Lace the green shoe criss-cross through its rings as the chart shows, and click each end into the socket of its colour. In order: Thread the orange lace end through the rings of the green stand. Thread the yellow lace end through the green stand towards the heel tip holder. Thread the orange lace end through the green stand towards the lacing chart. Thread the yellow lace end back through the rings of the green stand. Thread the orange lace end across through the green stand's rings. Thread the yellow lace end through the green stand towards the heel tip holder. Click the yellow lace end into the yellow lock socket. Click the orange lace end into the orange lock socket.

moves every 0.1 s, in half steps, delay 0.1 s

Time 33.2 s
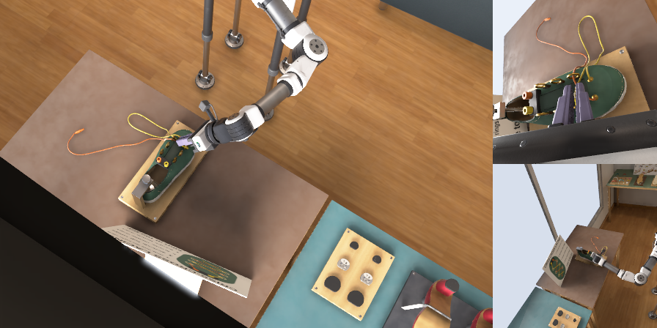C569 R475902414427568509549543576005e575876479

R500500498498500498500
R505500497492496490500
R509502494489490486500
R512500490489490486500
R500500500502502502500
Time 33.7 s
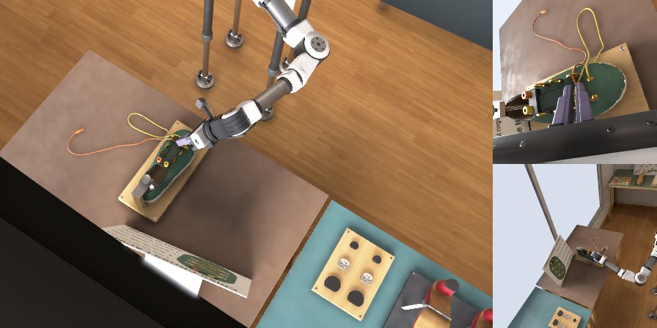C569 R475903414431573503549544575005e576874479

hold
hold
hold
hold
hold
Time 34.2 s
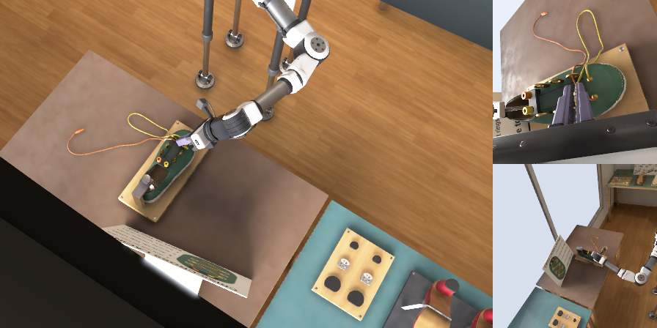C569 R475902414430571505550544575005e575874479

hold
R498498500503502505500
R495498503506504511500
R493500507508506514500
R491500504508508514500
R491498504510508514500
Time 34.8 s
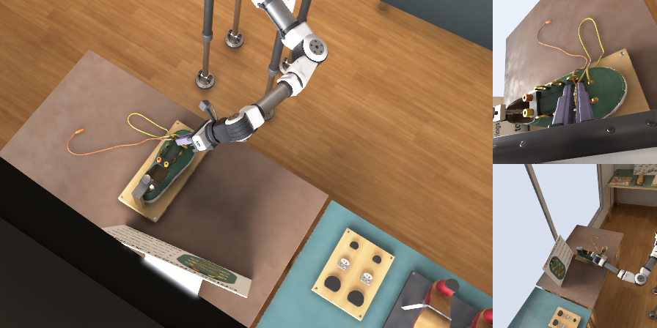C569 R474902415425565511549544575001e575877479

R493500505510506512500
hold
R500500500502502502500
hold
hold
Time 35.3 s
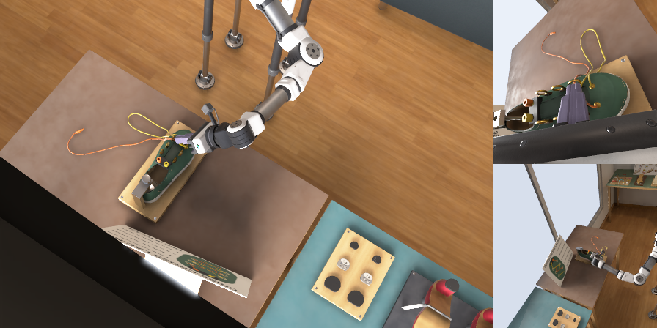C569 R473902416421559517549544575000e572881478

R500498500500500500514
R502496502
R505488505
R507484503497498495500
R515486499489490484500
R522490492481482470500
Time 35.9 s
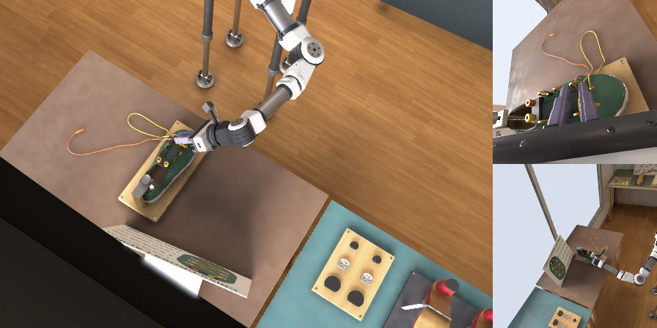C569 R474900416422560516549544575014e573880479

R527496487475478461500
R528502483470474454500
R528504481469472451500
R526502481470472454500
R521500486477478463500
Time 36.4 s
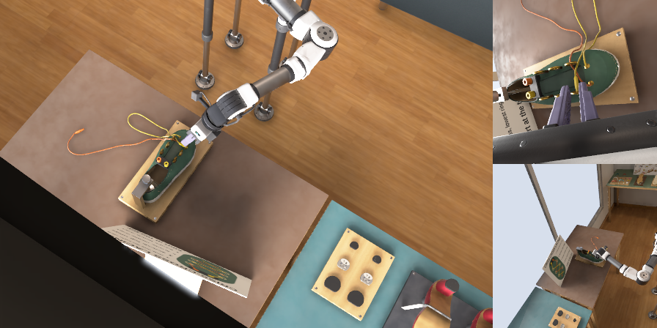C569 R480899413449585484549544575014e580859480

R514500490483486474500
R507500493490492486500
hold
hold
hold
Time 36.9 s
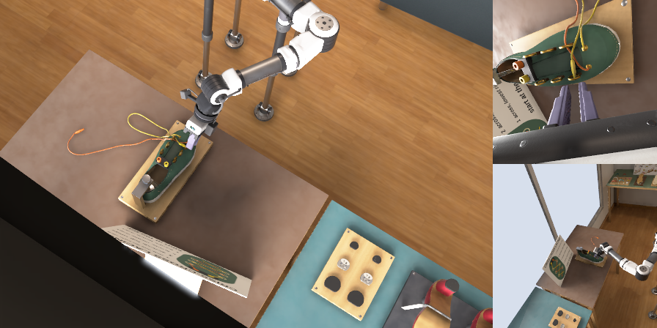C569 R484900410471590467549544575014e578847478

R493500505510504500500
R482500509521508498500
R471500513534510494500
R464498516540512491500
R466502516534510494500
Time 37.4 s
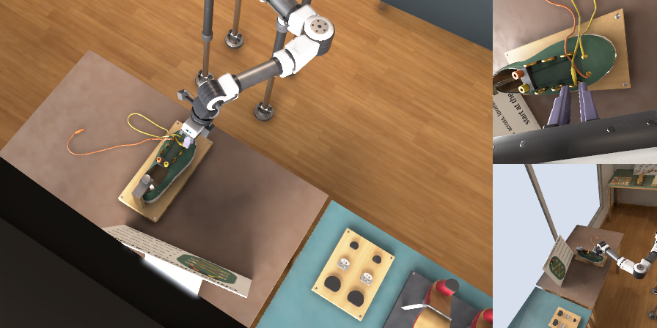C569 R479900412472595486555528579014e569846471

R475510514521506498500
R486512510509504498500
R493510505
R498506502500500500500
R500502500
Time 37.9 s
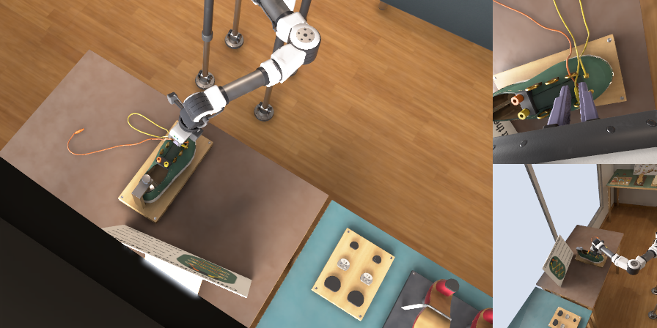C569 R475902415475597500559515579014e564847467

hold
hold
hold
R500504498
R500508498
R502510498
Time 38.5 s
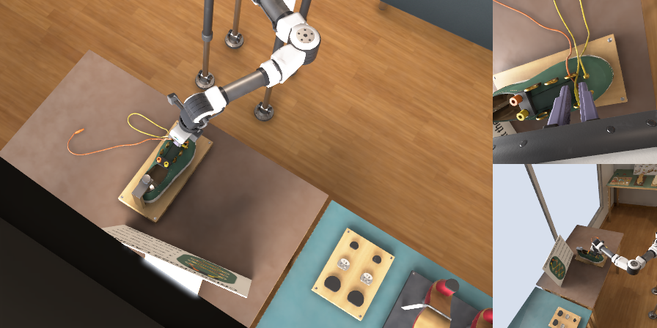C569 R475903415474597500559515579014e564848467

R502508498
R500506498
R498506500
R500506500
R500506500
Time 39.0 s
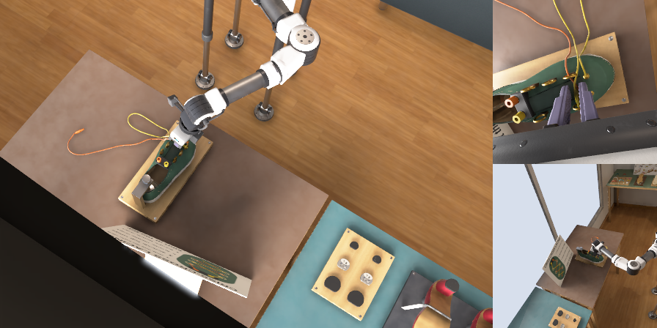C569 R475905414474597500559515579014e564849467

R500506500
R498504500
R500502500
R500500500
hold
hold
hold
hold
hold
R500500500500500500486
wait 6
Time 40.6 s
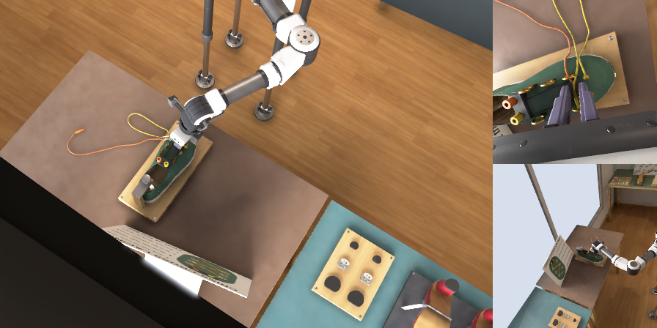C569 R475905414474597500559515579014e564849467

hold
hold
hold
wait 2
R500498500498498502500
R500494498493494505500
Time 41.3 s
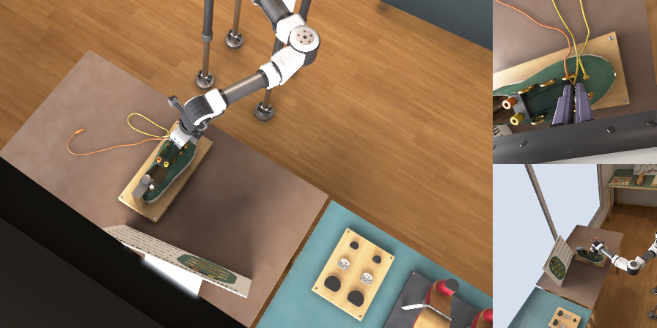C569 R475905414474597500559516579005e564849467

R505492497491490506500
R507496497
R509498496
R507500493
R507500495
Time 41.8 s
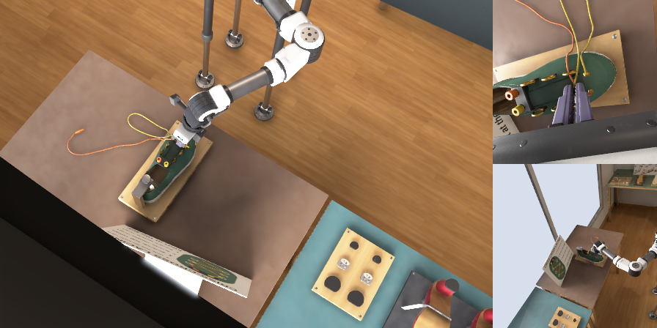C569 R476904413471596494554521581005e567849469

hold
hold
R500500500
hold
R500500500500500500510
R500500500500500500509
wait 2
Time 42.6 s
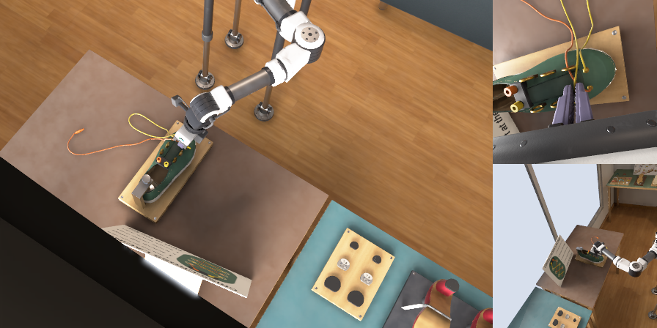C569 R477904413471596494554521581015e568849470

hold
hold
R500496502
R503486505
R511478504494498501500
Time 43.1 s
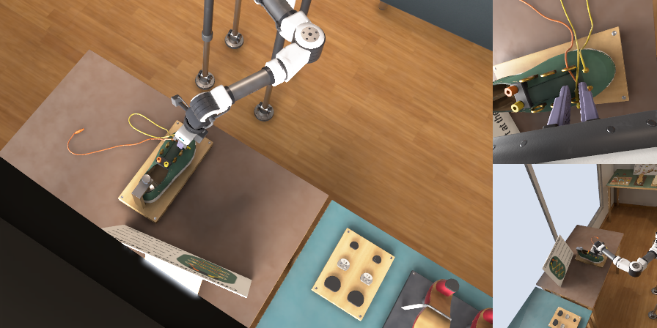C569 R477903413471596494554521581014e568848470

R523480496480496500500
R529488487467492502500
R528498483465492503500
R521502486471494503500
hold
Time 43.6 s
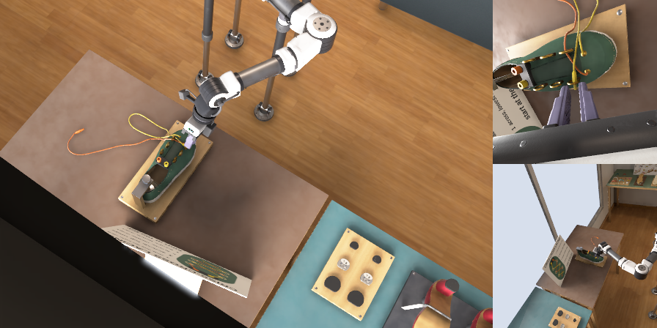C569 R483900411470591471549541577014e576846476

R502500498496498499500
hold
hold
R496510497
R495520493
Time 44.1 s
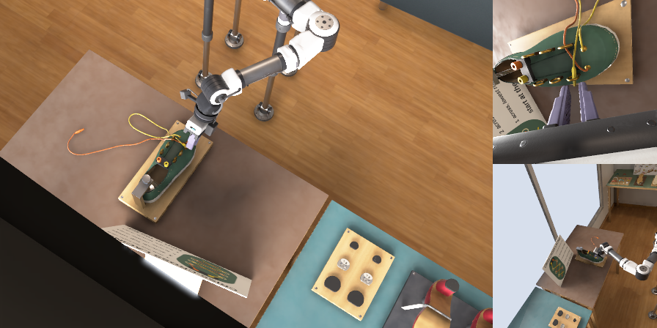C569 R483901410471590467548544576014e578847478

R496524491
R495520493500500500486
R496512497
hold
hold
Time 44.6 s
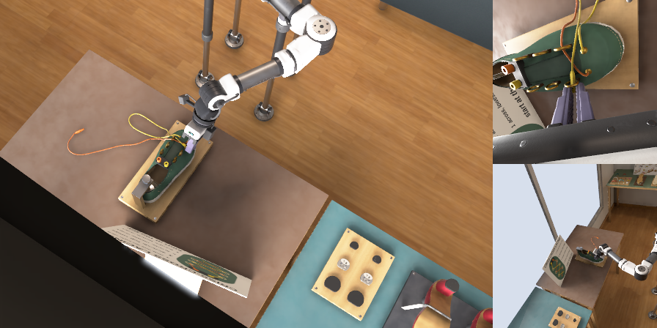C569 R483905409471590467548544576005e577849477

R500500498
R507500495
R514498490
R528494483500498502500
R539484477499494504500
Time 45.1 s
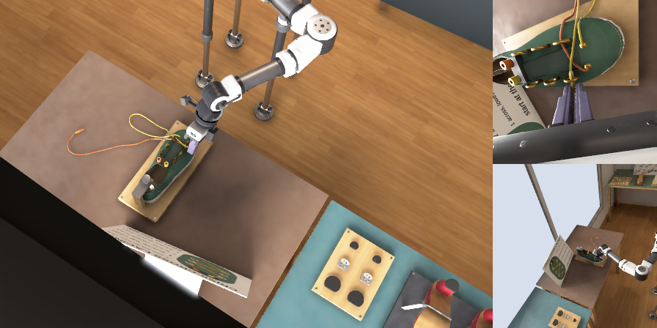C569 R485905407471590467548544576005e577849477

R553460469497486507500
R560436465494478511500
R566418462493470517500
R569410460492466519500
R569406460492466519500
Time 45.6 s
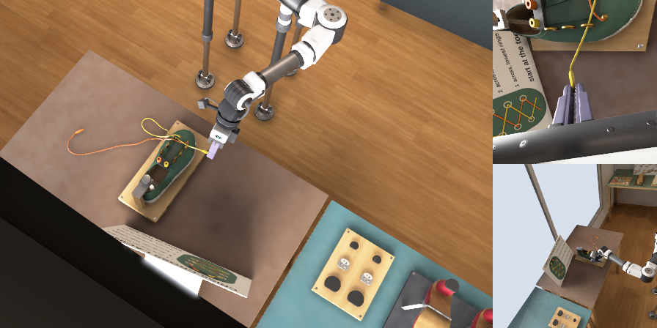C569 R502887397469584455524552582005e585845486

R567406460490466519500
R564408461490466519500
R564410461490466519500
R562410461492466519500
R564408461492464519500
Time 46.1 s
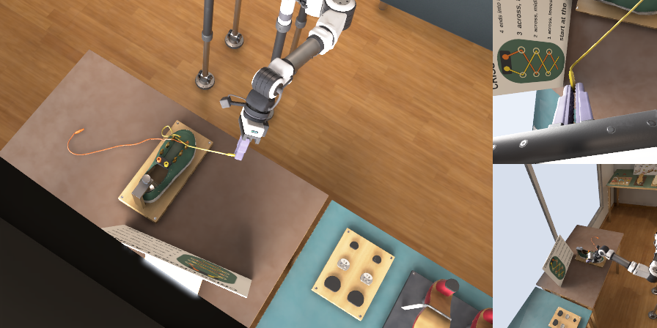C569 R518864387471575441491559580005e589840492

R562406461490464519500
R563406459490466519500
R563406459490466519500
R561408459490466519500
R558410462490466519500
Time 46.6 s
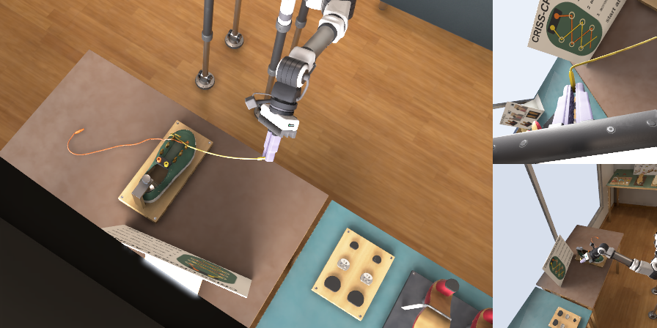C569 R536839375480566428455560567005e588831493

R553418465491468517500
R540438473494476511500
R524462482497486507500
R512484492497494504500
hold
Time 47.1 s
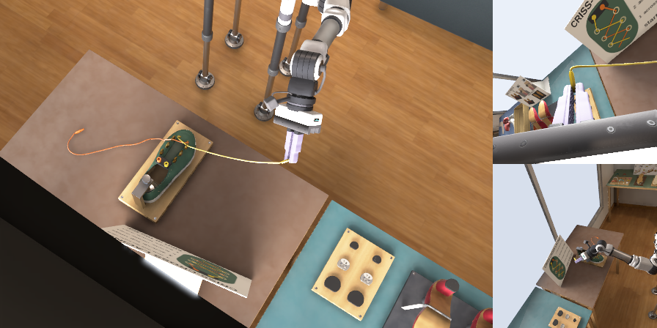C569 R547822368490561421435556552005e583823491

R500500500
hold
hold
R500518502502496500500
R501540506506492503500
R500572508511486508500
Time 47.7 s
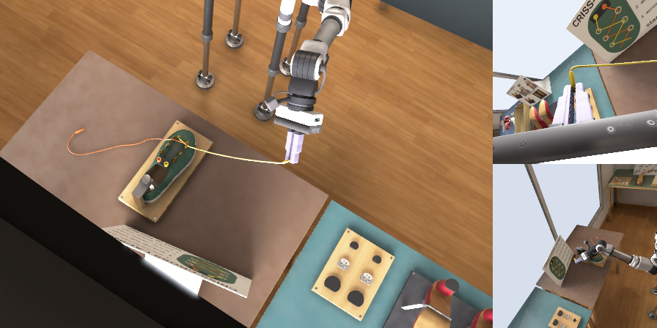C569 R547825368491561421434555551005e584824492

R500598512514480511500e514530503
R499618514516476511500e513538498
R499624516518476512500
R499626516518476512500
R499624516518476512500
